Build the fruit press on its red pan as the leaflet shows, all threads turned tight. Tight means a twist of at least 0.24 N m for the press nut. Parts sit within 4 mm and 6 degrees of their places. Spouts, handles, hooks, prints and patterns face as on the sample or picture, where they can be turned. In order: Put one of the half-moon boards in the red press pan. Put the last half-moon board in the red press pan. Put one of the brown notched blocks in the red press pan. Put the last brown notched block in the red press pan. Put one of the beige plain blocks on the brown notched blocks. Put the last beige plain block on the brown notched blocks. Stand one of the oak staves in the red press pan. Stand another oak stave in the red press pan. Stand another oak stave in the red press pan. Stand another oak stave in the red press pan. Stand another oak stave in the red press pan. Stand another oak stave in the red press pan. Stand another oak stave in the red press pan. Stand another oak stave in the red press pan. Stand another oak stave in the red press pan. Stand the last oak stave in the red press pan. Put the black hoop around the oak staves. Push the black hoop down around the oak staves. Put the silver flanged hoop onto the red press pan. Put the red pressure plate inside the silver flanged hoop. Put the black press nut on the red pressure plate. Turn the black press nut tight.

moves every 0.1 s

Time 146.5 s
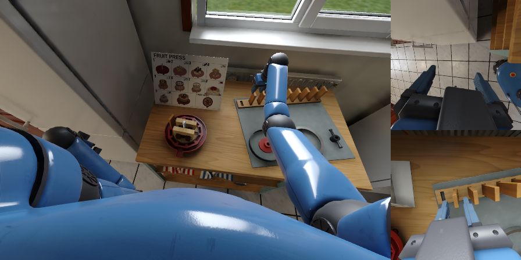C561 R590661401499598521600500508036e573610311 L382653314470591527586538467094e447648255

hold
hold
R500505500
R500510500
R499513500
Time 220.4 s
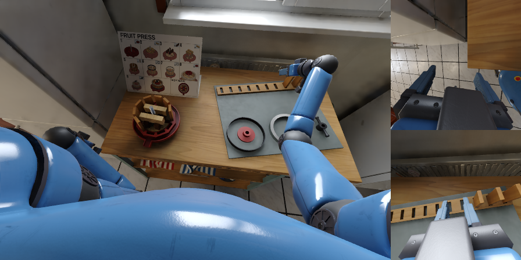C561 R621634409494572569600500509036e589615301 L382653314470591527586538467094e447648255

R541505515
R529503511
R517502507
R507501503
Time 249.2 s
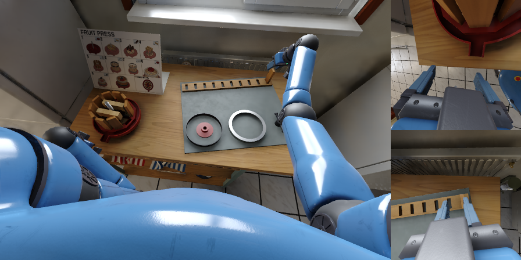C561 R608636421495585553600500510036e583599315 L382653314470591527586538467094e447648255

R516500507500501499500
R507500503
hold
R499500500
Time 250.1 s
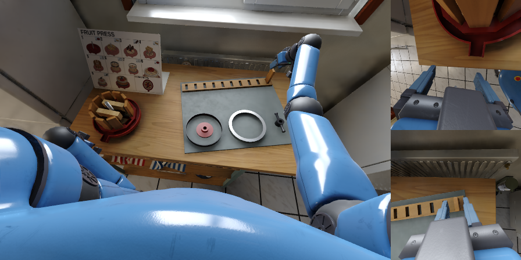C561 R611637423496585553600499509036e586594317 L382653314470591527586538467094e447648255

R499513500
R499515500
R499513500
R500509500
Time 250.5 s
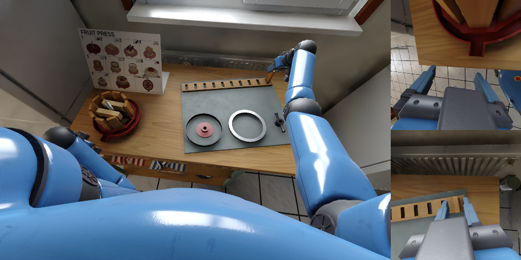C561 R610642423496585553600499509036e585595316 L382653314470591527586538467094e447648255

hold
R500500499500501501500
R500499499500501501464
R500500500500500500500
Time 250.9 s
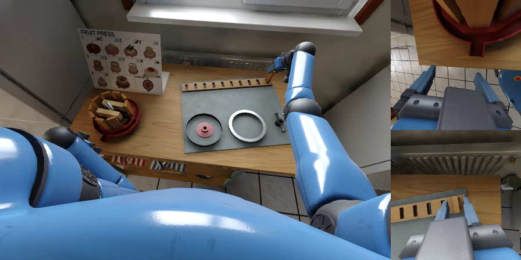C561 R610644422495585553600500508036e585595316 L382653314470591527586538467094e447648255

R500500500
hold
hold
hold
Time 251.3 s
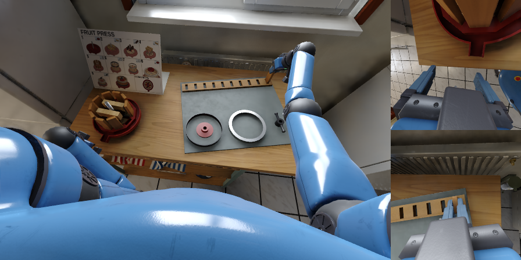C561 R610644422495585553600500509011e585595316 L382653314470591527586538467094e447648255

R500499500
R500496500
R500491500
R500485500
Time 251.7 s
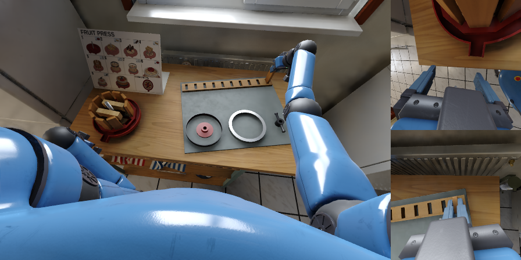C561 R610641423495585553600500509011e585595316 L382653314470591527586538467094e447648255

R500482500
R500485499
R500490499
R500496500
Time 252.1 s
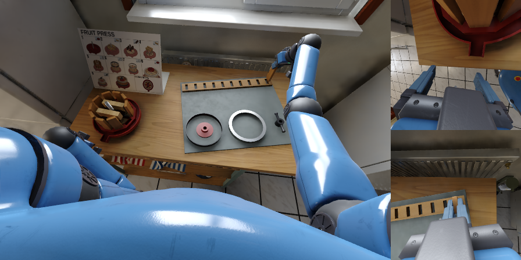C561 R610636422495585553600500509011e585594317 L382653314470591527586538467094e447648255

hold
hold
R500499500
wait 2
R500498500 L500499500
R500495500e500496500 L500495500e500495500
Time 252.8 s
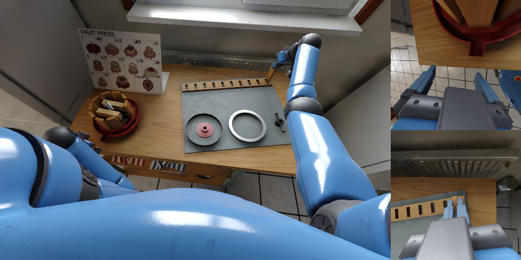C561 R610636423495585553600500509011e585594317 L382653314470591527586538467094e447648255

R500490499e500491499 L500490500e500490500
R500485499e500486499 L500485499e501484499
R500481499e500481500 L500481499e500481500
R500476500e500479500 L500477500e499480501
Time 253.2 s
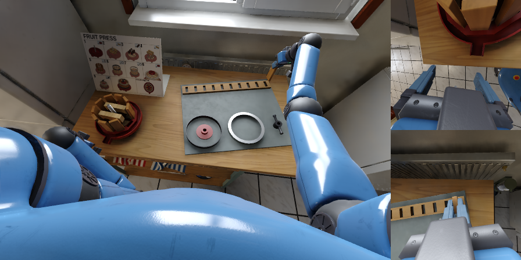C561 R610636422495585553600500509011e585594317 L382653314470591527586538467094e446648255

R500474500e500479500 L500475500e497480503
R500477500e500480500 L500477500e498480502
R500480500e500481500 L500480500e500480500
R500481500e500481500 L500480500e500480500
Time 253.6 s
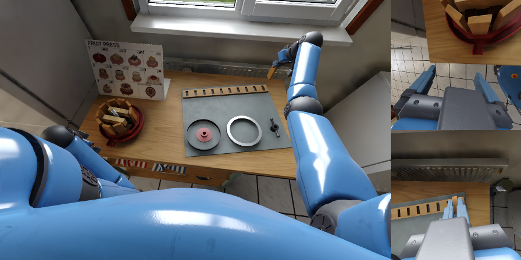C561 R610634422495585553600500509011e586594317 L382652314470591527586538467094e446648256

R500480500e500481500 L500479500e500480500
R500480500e500481500 L499480500e500480500
R500479500e500481500 L500481499e500480500
R500480499e500481500 L500481499e500481500
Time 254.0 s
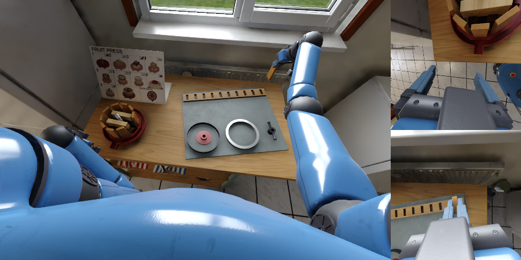C561 R610634423495585553600500509011e586593317 L382651314470591527586538467094e446648256

R500481499e500482500 L500481500e501481499
R500481500e500481500 L500480500e500480500
R500481500e500481500 L500481500e500480500
R500480500e500481500 L500480500e500480500
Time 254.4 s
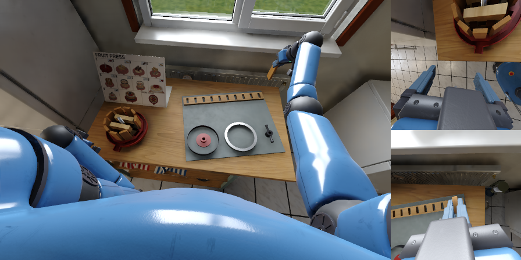C561 R610634423495585553600500509011e586594317 L382651314470591527586538467094e445648256

R500481500e500481500 L500481500e501480499
R500480500e500480500 L500481500e501480499
R500479499e500481500 L500480499e500480500
R500480499e500481500 L500480499e500480500
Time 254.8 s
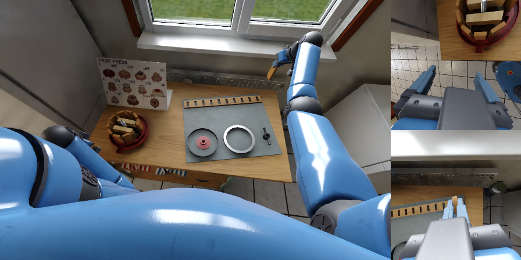C561 R610634422495585553600500509011e586594317 L382652314470591527586538467094e446648256

R500480500e500480500 L500480500e500480500
R500480500e500480500 L500480500e500480500
R500480500e500481500 L499481500e500480500
R499482500e500481500 L500482500e501480499
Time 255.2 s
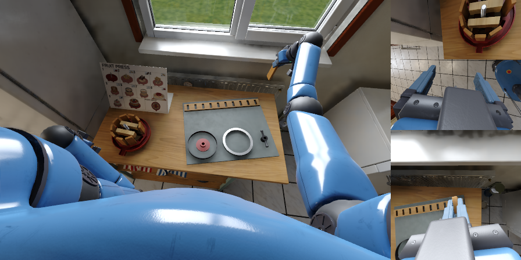C561 R610634422495585553600500509011e586594317 L382652314470591527586538467094e446648256

R500485500e500482499 L500485500e503480497
R500490499e500487499 L500490499e503485497
L500496499
hold
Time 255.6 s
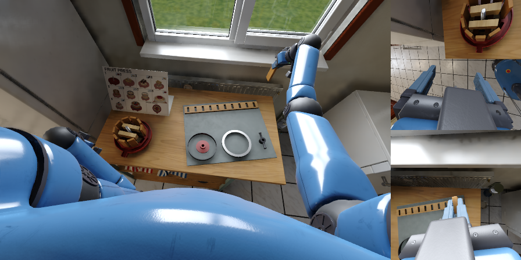C561 R610636422495585553600500509011e585594317 L382654314470591527586538467094e447648255

hold
R500498501
hold
hold
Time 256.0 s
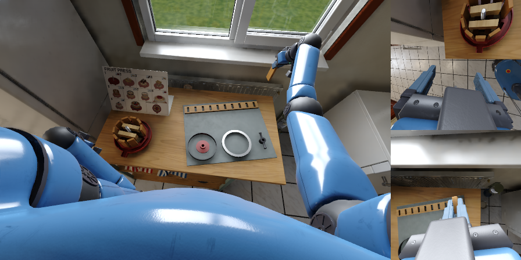C561 R610636422495585553600500509011e586594317 L382653314470591527586538467094e447648255

B500504500
B500512500
B500523500
B500533500
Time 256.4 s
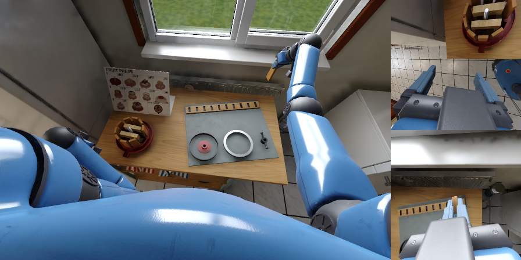C561 R610636423495585553600501509011e583594317 L381653314470591527586539467094e444648255

B500541500
B500548500
B500553500
B500556499
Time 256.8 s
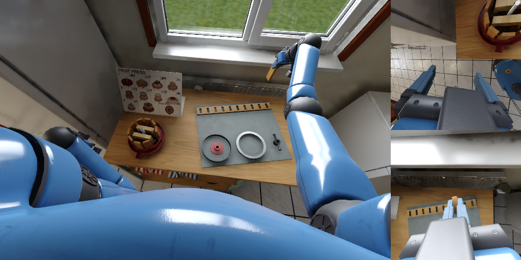C561 R610636423495585553600500509011e586594317 L382653314470591527586538467094e447648255

B500556499
B500556499
B500554500
B500550500
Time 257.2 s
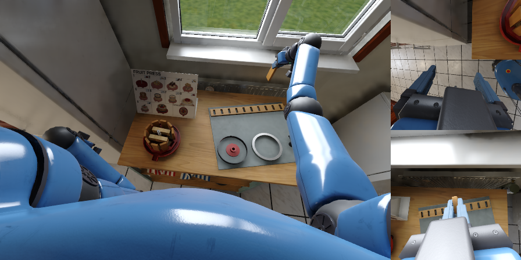C561 R610636423495585553600500509011e586594317 L382653314470591527586538467094e447648255

B500544500
B500537500
B500529500
B500519500
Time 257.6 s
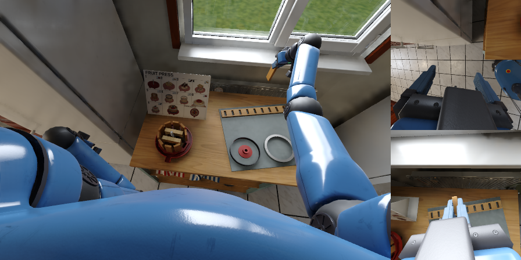C561 R611635422496585553600500509011e587594317 L383654314471592527587538467094e448648255

B500509500
hold
hold
hold
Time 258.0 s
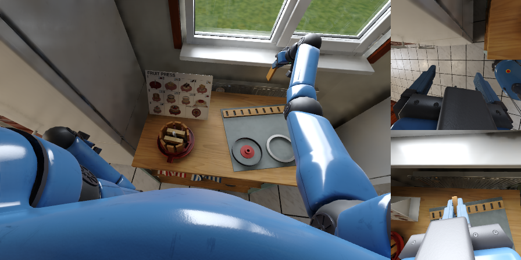C561 R610636423495585553600500509011e585594317 L382653314470591527586538467094e447648255

hold
hold
R494506498 B500500500
R490515494500498500500
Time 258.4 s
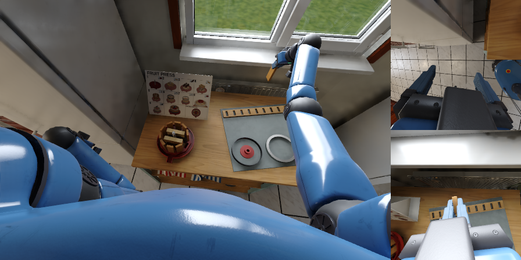C561 R610637422495585553600500509011e586595316 L382653314470591527587538467094e447648255

R482525489500493500500
R474531486501489500500
R469529485501485501500
R468523486500482500500
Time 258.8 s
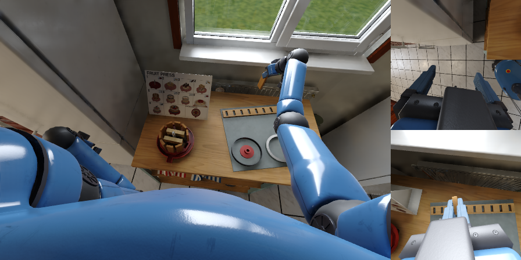C561 R599649417487584552597500524011e581607311 L382653314470591527586538467094e446648255

R468519486500481500500
R469518484500481500500
R471517483501481501500
R471516483501481501500
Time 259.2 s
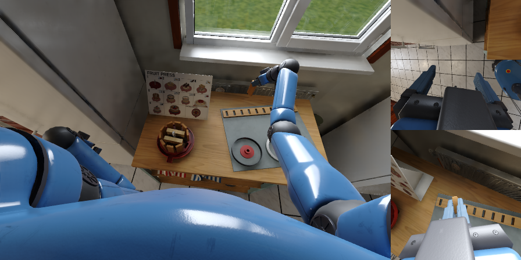C561 R585657410472584547586500551011e578614306 L382653314470591527587538467094e447648255

R471515481500482501500
R471515480500482500500
R471515480500481500500
R472514479500481501500
